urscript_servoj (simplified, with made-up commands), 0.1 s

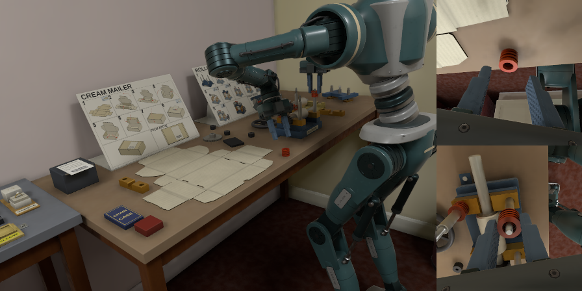R joints 98 22 -102 122 -88 79 -9, 321 -36 165, 0 0 -100, -96 -29 0, 26. L joints 83 62 -112 129 -90 84 -126, 228 253 69, -42 9 -90, -23 -97 0, 43. Torso joints 419. Base. Camera -609 1066 471, 79 -51 -34, -57 -81 -10
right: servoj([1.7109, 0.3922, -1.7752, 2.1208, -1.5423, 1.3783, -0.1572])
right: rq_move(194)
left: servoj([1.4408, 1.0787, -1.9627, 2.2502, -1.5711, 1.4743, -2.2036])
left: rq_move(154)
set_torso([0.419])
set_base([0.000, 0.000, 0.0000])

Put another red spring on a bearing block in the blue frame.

right: servoj([1.7035, 0.3909, -1.7823, 2.1195, -1.5532, 1.3732, -0.1557])
right: rq_move(254)
